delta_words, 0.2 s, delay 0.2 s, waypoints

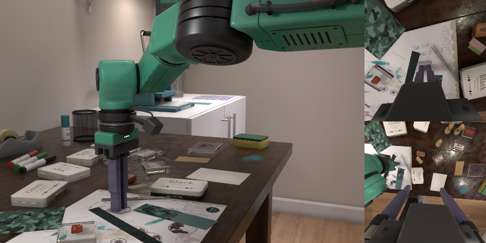R -11 24 891, 0 100 0, 37 0 93, 80. L -117 274 739, 0 100 0, 46 0 89, 7. Camera 288, 0 16 99, 100 0 0

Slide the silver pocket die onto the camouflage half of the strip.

R left 1 away 1 L right 8 up 9 near 1 tipaway 0 open 3
